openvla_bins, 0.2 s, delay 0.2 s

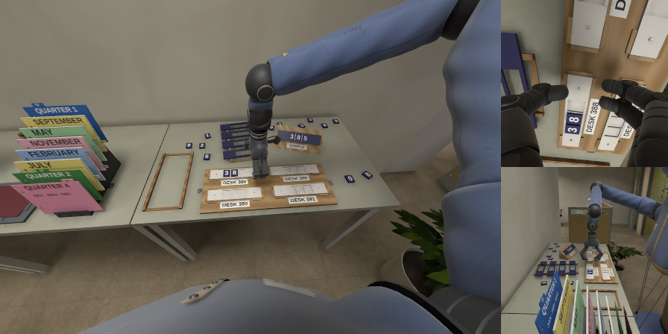R 26 5 714, -1 65 76, 17 75 -64, 47, tips 0 -36 159, 15 34 160, -15 34 160. Base. Head 1 50. Camera 606, 0 -64 -76

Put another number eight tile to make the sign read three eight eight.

167 127 127 128 123 122 79 128 128 128 128 128 128 128 128 128 128 128 128 128 128
